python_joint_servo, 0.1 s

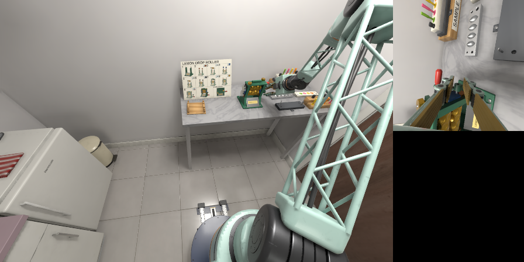R joints 35 51 96 107 26 -45, 946 -477 106, 72 0 -70, -70 1 -72, 32. Torso joints 166. Base. Camera 57 201 742, 64 -8 -76, -12 -99 0
arm.servo_j([0.616, 0.895, 1.684, 1.868, 0.447, -0.778])
arm.gripper.move(0.032)
torso.move(0.166)
base.move(0.000, 0.000, 0.000)

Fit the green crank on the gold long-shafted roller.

arm.servo_j([0.616, 0.896, 1.685, 1.875, 0.448, -0.784])
arm.gripper.move(0.035)
